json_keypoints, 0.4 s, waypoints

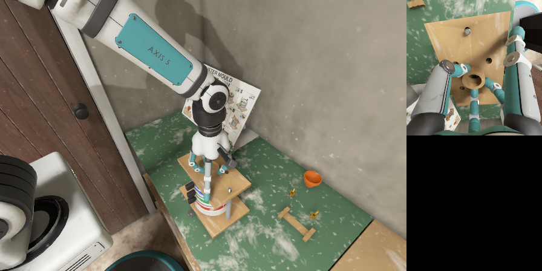R 468 -108 188, 1 1 -100, -32 95 1, 39, tips 0 -26 146, 96 -31 143, 16 22 146, -18 24 147, -89 -29 145. Base. Camera 207 -376 645, 50 56 -66, 71 -70 -6
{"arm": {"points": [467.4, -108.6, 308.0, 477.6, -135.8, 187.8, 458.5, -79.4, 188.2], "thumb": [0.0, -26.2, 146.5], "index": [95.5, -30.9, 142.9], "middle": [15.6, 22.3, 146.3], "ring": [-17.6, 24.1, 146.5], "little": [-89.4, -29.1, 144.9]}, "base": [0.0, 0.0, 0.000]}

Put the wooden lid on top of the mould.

{"arm": {"points": [467.3, -107.9, 302.7, 477.1, -133.9, 182.5, 458.9, -80.0, 182.9], "thumb": [0.0, -26.3, 146.5], "index": [96.5, -30.9, 142.9], "middle": [15.7, 22.4, 146.3], "little": [-90.1, -29.1, 145.0]}}
